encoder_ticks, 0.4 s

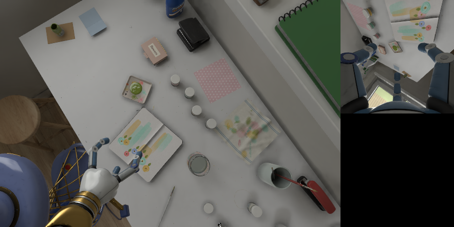R joints 135 46 85 123 -38 31 -143, 320 -368 221, 57 -10 -82, -25 93 -28, 99, tips 0 -58 147, 50 29 146, -50 29 147. Torso joints 504. Camera 405 -499 759, 12 3 -99, 20 -98 0
3588,2577,3018,3445,1613,2405,422,99,0,-58,147,50,29,146,-50,29,147,504

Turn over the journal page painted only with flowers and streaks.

done
